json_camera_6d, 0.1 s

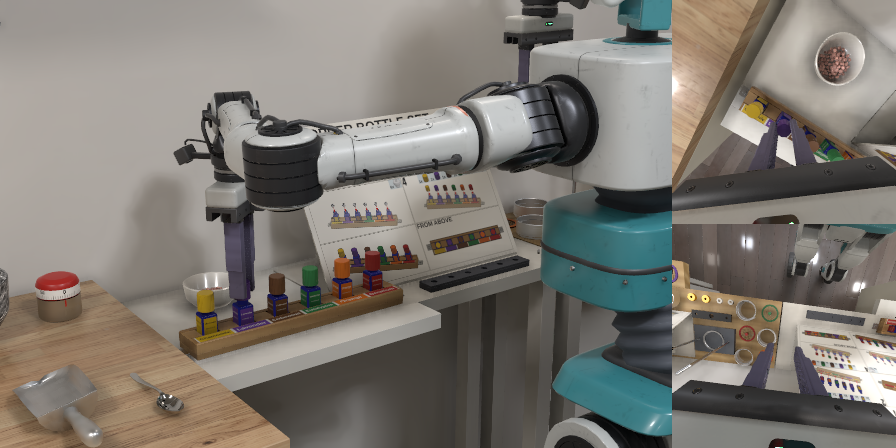R 368 -216 1703, 2 96 29, -84 17 -52, 38. L -139 93 1370, 2 96 29, 26 -28 92, 23. Base. Camera 554, -2 -96 -29
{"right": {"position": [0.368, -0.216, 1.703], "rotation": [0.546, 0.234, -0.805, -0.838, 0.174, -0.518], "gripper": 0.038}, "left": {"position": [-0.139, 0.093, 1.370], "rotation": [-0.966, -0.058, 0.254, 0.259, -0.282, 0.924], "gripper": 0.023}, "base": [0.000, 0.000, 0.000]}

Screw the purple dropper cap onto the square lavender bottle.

{"right": {"position": [0.369, -0.216, 1.703], "rotation": [0.546, 0.234, -0.805, -0.838, 0.174, -0.518], "gripper": 0.038}, "left": {"position": [-0.139, 0.092, 1.370], "rotation": [-0.765, -0.172, 0.620, 0.643, -0.230, 0.730], "gripper": 0.000}, "base": [0.000, 0.000, 0.000]}
